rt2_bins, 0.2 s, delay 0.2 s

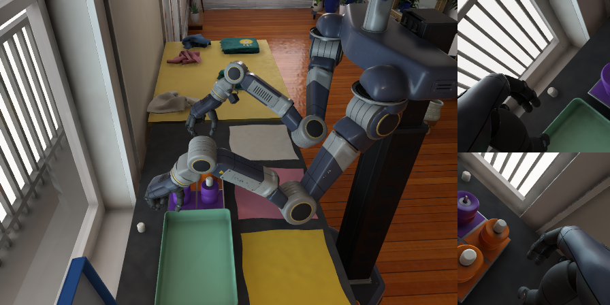R 511 -73 166, 0 0 -100, 99 14 0, 40, tips 15 19 124, 24 74 125, 6 74 125, -10 40 66, -22 39 60. L 610 245 139, -1 0 -100, -96 29 1, 40, tips 15 -20 124, 24 -75 125, 6 -75 125, -10 -40 66, -21 -39 60. Base. Camera 484 958 848, -5 -80 -60, -100 6 0

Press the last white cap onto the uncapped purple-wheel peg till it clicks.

0 111 109 128 128 128 122 149 128 128 128 128 128 128 128 128 128 128 128 128 128 128 128 153 117 122 128 128 129 148 128 128 128 128 128 128 128 128 128 128 128 128 128 128 128 128 128 128
